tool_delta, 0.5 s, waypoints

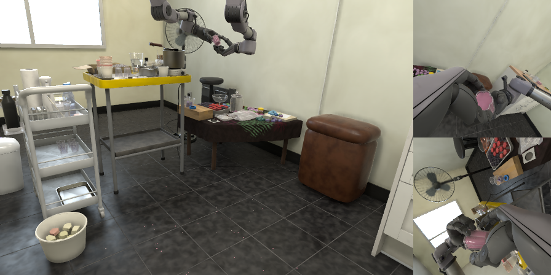R 69 22 1794, -81 -51 28, -27 76 60, 58, tips 15 11 125, 24 83 126, 5 83 125, -11 40 66, -27 38 60. L 53 5 1812, 48 39 -78, -83 -9 -55, 37, tips 15 -20 124, 23 -73 125, 5 -72 125, -12 -43 55, -28 -40 51. Base. Camera 1009, 1 34 94, 100 -4 0

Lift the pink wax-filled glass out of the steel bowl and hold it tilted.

R500500500500500500487t500508500i499492500m500491500r500500501l500500501 L500500500500500500485t503483496i499509498m500507498r500500500l500500500 B500500500
